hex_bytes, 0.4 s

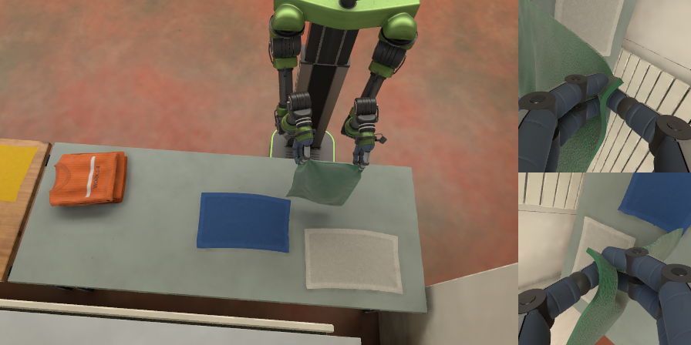R 186 1296 625, -5 82 -57, -36 52 78, 0, tips 0 -5 141, 12 6 144, -12 8 145. L 421 1296 603, -5 82 -57, 13 -56 -82, 0, tips 0 6 145, 12 -5 147, -12 -5 147. Base. Camera 2599, 1 91 40, 100 -2 0

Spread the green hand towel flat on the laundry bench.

8048037FF800800800FFF8008008008008008008008008007FC7FE7FD800800800FFF80080080080080080080080080073730C800
